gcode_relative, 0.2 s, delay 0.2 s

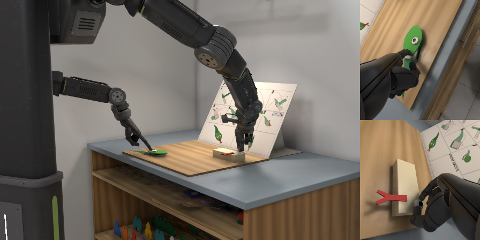R 506 -418 42, 0 0 -100, 92 40 0, 6, tips 14 26 90, 15 52 92, 5 36 57, -8 34 51, -17 33 47. L 453 4 32, -18 26 -95, -52 80 31, 0, tips 22 -70 73, 22 -123 78, 4 -34 53, -8 -32 49, -20 -31 45. Base. Camera -969 -843 381, 90 40 -15, 40 -92 -1

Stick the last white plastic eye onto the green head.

T1 G91 G1 X-1.4 Y35.3 Z5.4 A-0.1 B-0.1 C1.6 S0.0
T1 M100 (index) 0.1 -2.1 -0.1
T1 M100 (middle) 0.0 1.0 -0.5
T1 M100 (ring) 0.1 0.8 -2.1
T1 M100 (little) 0.0 0.0 -1.0
